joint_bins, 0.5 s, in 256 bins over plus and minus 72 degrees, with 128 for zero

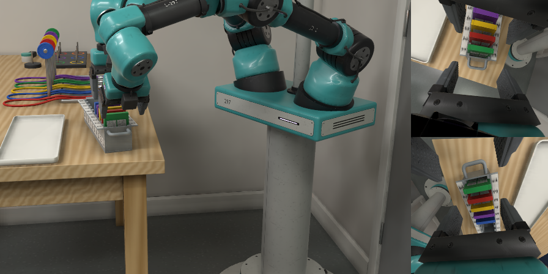R joints -29 67 52 -18 73 -34, 752 95 960, 0 0 -100, 94 -34 0, 77. L joints -1 62 43 18 87 -107, 779 178 944, -21 -61 -77, -95 31 1, 78. Camera 1469 1327 1315, -60 -73 -32, -78 63 1

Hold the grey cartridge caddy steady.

128 129 126 128 129 127 209 128 129 127 128 129 127 212
